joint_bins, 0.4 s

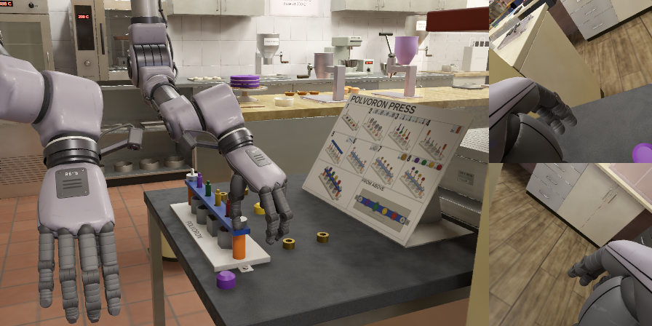R joints 39 -20 31 147 38 -152, 622 59 124, 0 0 -100, 100 0 0, 96, tips 15 -12 123, 26 105 124, 5 106 125, -16 106 122, -40 102 103. L joints -2 2 83 -19 -47 34, 464 325 89, 1 1 -100, -91 -42 -1, 65, tips 18 -6 125, 24 -86 126, 5 -86 125, -11 -40 66, -27 -38 59. Torso joints 725. Base. Camera 1143 37 397, -90 35 -25, 36 93 0

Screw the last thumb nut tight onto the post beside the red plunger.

129 128 126 128 128 129 255 128 128 128 128 128 128 128 128 128 128 128 128 128 128 128 131 125 124 125 128 129 165 130 118 129 128 131 127 128 132 128 128 128 128 128 128 128 128 128 128 128
